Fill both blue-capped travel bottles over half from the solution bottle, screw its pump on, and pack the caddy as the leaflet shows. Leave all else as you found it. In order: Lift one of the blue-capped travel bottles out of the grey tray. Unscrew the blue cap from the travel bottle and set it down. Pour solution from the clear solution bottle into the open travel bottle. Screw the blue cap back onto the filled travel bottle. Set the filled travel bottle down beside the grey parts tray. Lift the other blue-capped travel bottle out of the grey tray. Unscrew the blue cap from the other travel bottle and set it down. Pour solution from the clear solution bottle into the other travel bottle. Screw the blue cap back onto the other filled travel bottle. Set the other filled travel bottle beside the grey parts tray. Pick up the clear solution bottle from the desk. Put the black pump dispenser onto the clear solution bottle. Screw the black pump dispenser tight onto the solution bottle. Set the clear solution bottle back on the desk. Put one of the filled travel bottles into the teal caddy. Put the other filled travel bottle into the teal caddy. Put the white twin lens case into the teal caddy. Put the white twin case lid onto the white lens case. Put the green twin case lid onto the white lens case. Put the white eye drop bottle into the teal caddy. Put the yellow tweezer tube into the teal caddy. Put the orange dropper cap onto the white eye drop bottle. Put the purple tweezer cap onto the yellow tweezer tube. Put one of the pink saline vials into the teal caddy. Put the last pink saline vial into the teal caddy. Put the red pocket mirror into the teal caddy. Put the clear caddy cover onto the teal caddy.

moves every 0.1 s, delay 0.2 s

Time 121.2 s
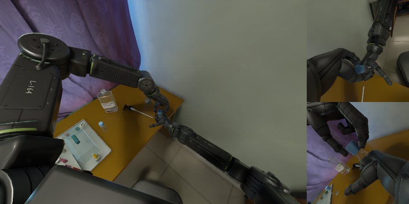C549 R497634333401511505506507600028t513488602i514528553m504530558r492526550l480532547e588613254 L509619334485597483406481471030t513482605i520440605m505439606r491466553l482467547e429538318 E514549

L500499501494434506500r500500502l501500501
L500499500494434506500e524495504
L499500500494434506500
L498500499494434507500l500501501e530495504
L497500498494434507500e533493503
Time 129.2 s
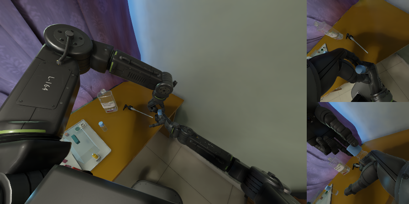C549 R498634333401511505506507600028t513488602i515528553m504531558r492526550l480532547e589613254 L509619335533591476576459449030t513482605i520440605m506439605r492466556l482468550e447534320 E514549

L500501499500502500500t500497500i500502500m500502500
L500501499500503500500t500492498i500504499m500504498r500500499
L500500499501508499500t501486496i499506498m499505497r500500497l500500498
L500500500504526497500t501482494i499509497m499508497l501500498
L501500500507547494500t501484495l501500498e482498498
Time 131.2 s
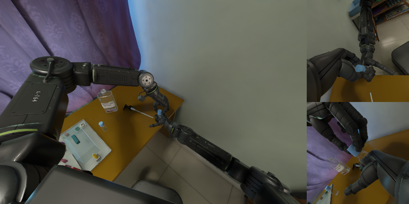C549 R498634333401511505506508600028t513488602i515528553m504531559r492526550l480532547e589613254 L509620335489599495404491527018t513476604i520445605m505445605r492465547l482466543e426553319 E514549

L499500497509568493500e536489509
L499500497508568493500e541475507
L499500498509568493500e544459504
L498499499509567493500e539463501
L498499500509564494500e535471499
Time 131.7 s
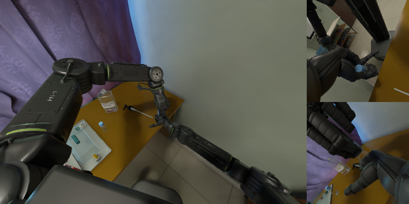C549 R498634333401511505506507600028t513488602i515528553m504531559r492526550l480532547e588613254 L509620334508599513473490596017t513476604i520446605m505445605r491464547l482465542e439553322 E514549

L498499500506545496500
Le513491499
L499500499
hold
hold
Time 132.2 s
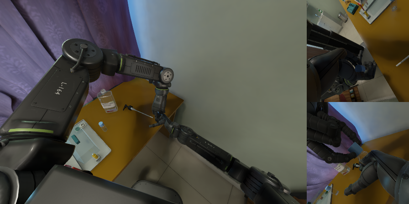C549 R497634333401511505506507600028t513488602i515528553m504531559r492526550l480532547e588613254 L509620335526596509548479585017t513476604i520446605m505445605r491464547l482465542e450542322 E514549

L500500499501499500500t500488497i499506499m500506498
L500499499500495500500t500496499i500502499m500502499
L500499498498478502500t500501500i500499500m500499500
L501499498496459504500t500501500i500499500e491501500
L501500498494445506500t500502500i500498500m500498500
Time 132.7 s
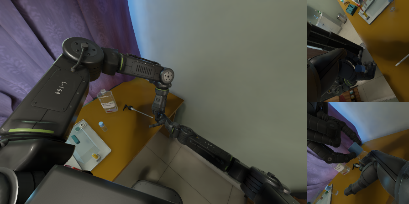C549 R497634333401511505506507600028t513488602i515528553m504531558r492526550l480532547e588613254 L509620335525596510545479587019t512476604i520445605m505444605r491464547l482465542e450542322 E514549

L502499499492439506500t501502500i500498500m500497500
L502499499491438506500t501503500i500497500m500497500e473514500
L502499499491438506500t500502500e467516498
L501499500491437506500t500502500r500502502l500501501
L500499500491437506500i500499500m500499500r500501505l500502504e472501495
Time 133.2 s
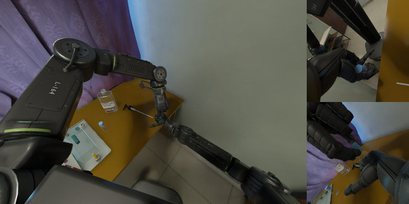C549 R498634333401511505506507600028t513488602i515528553m504531558r492526550l480532547e589613254 L509620334507599514475488596025t513479604i520442605m505441605r491464547l482465542e443543322 E514549

L501499500491437506500r500501504l500501503
L501499500492438506500t500501500i500499500l501501505e482488494
L501499501492438506500r500500502e486485494
L500499501492438506500l501501503e491486495
L500499501491437506500r500500502e495486496
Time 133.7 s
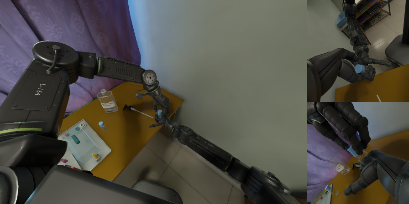C549 R498634333401511505506507600028t513488602i515528553m504531558r492526550l480532547e589613254 L509620335489599498407491536029t512481604i520440605m505440605r491466551l482467546e432542319 E514549

L500499499491437506500r500500502l500500501e496492497
L500499499492437506500e494504499
L500499500492437506500r500500502l500500501e497510501
L499499501493437506500
L499500501493437507500
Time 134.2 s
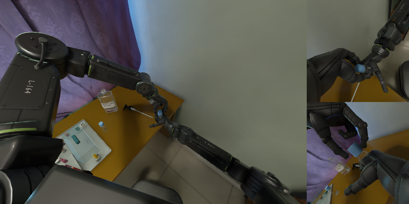C549 R498634333401511505506507600028t513488602i515528553m504531558r492526550l480532547e589613254 L509620334493596473423478440029t512482604i520440605m505440605r491466554l482467550e428539318 E514549

L499500500492437507500
L499500500492437507500e525498506
L498500499492437507500
L498499498492437508500e532491504
L498500497491437508500
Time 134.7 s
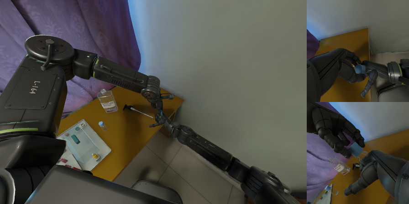C549 R498634333401511505506507600028t513488602i515528553m504531558r492526550l480532547e589613254 L509620335514592465497465406029t512482604i520440605m505440605r491466555l482467550e433539319 E514549

L498499497491441508500e533488501
L499499497494458506500
hold
hold
hold
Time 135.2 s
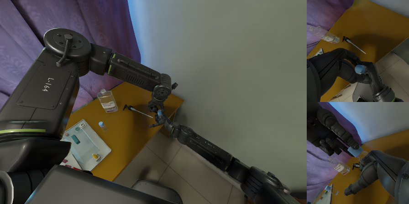C549 R498634333401511505506507600028t513488602i515528553m504531558r492526550l480532547e588613254 L509620335533591475572459444029t512482604i520440605m505440605r491466555l482467550e446536320 E514549

hold
hold
Lt500498500i500502500m500502500
L500500500500501499500t500492500i500507500m500508500
L499500500500503499500t500495500i500505500m500504500
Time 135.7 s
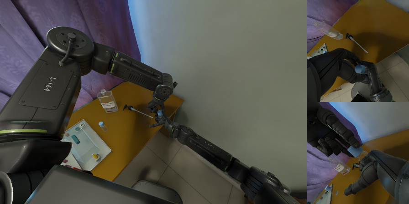C549 R498634333401511505506507600028t513488602i515528553m504531558r492526550l480532547e588613254 L509620335533591476576459449029t512482604i520440605m505440605r491466555l482467550e447535320 E514549

L499500500501508499500t501494499i499502500r500500499l500500499e499497499
L500499500504527497500t501488497i499503499m500503498r500500497l501500498
L501499500507547494500t501483494i499506498m500507497
L501500500509561493500t501484495i499507498r500500498l501500498e475499497
L501500500510567492500t500484495i499508498m500508497r500500498l501500498
